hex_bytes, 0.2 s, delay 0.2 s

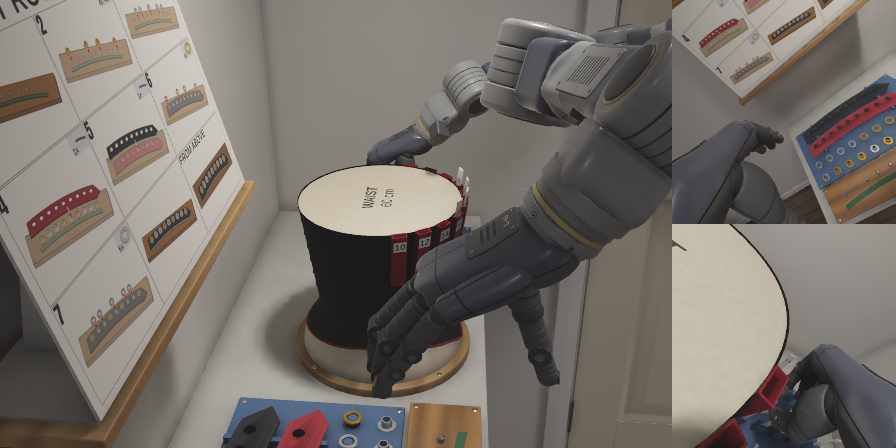R 59 577 1177, -8 100 1, -96 -8 27, 5, tips 15 32 124, 15 62 126, 6 43 74, -10 40 66, -21 39 60. L 80 365 462, 0 100 0, 99 0 -14, 96, tips 15 12 123, 21 -106 124, 4 -106 125, -13 -107 122, -28 -104 102. Base. Camera 728, -2 46 89, 100 5 0

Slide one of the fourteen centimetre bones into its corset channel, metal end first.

7FF802815800800800FFF80080D80080D7F3800800800800800800800800800800800800800800800800000800800800800800800800800800800800800800800800800800800
